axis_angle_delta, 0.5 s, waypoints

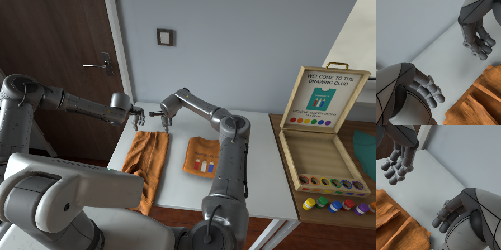R 741 21 70, -12 -1 -99, 95 29 -12, 37, tips 14 24 134, 25 78 135, 7 77 135, -11 77 132. L 728 166 71, -12 -1 -99, -99 12 12, 37, tips 14 -24 134, 25 -77 136, 6 -77 135, -12 -78 132. Base. Camera -32 -180 863, 71 8 -70, 14 -99 4

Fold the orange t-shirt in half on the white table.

right position: 1.1 0.5 -5.3; rotation: 0.06 -0.95 0.31 3.2; gripper: 3.7; thumb: -0.1 0.0 0.0; index: 0.0 0.0 0.0; middle: 0.0 0.0 0.0; ring: 0.0 0.0 0.0
left position: 0.9 -0.2 -5.3; rotation: 0.09 -0.97 0.24 3.0; gripper: 3.7; thumb: 0.0 0.0 0.0; index: 0.0 0.0 0.0; middle: 0.0 0.0 0.0; ring: 0.0 0.0 0.0
base: 0.0 0.0 0.0
